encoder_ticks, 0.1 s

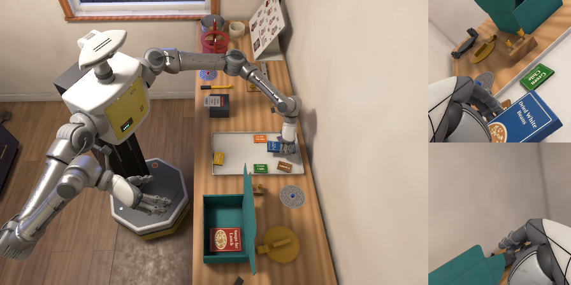R joints 24 80 22 132 -104 74 -88, 493 -270 1332, 44 65 -62, 87 -47 14, 104, tips 9 -10 133, 25 112 135, 7 113 135, -11 113 131. L joints 58 57 -59 68 110 -56 -56, 736 359 927, 4 1 -100, -41 91 -1, 53, tips 13 -16 134, 25 -84 135, 6 -85 135, -11 -85 131. Torso joints 795. Base. Camera 841 -523 2194, -28 48 -83, 87 50 0
2316,2953,2300,3549,866,2893,1052,104,9,-10,133,25,112,135,7,113,135,-11,113,131,2709,2695,1371,2822,3298,1407,1405,53,13,-16,134,25,-84,135,6,-85,135,-11,-85,131,795,0,0,2048

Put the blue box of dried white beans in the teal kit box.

2316,2953,2299,3549,865,2893,1052,104,9,-10,133,25,112,135,7,113,135,-11,113,131,2710,2754,1344,2983,3265,1457,1526,38,13,-31,132,24,-76,134,6,-80,134,-11,-83,131,795,0,0,2048
